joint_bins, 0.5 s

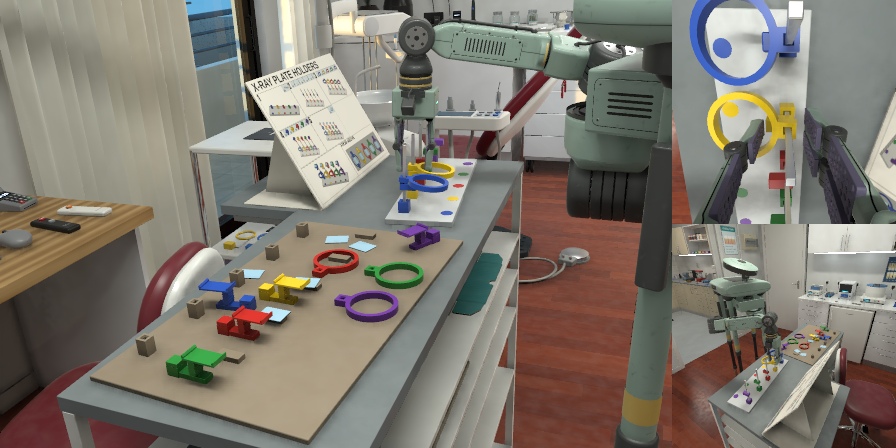R joints 71 105 -74 107 109 -99 103, 671 -111 91, 4 1 -100, 89 46 4, 42. Torso joints 617. Base. Camera -137 894 468, 67 -64 -37, -71 -70 -7

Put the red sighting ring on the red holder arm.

101 132 136 120 135 120 86 89 128 128 128 128
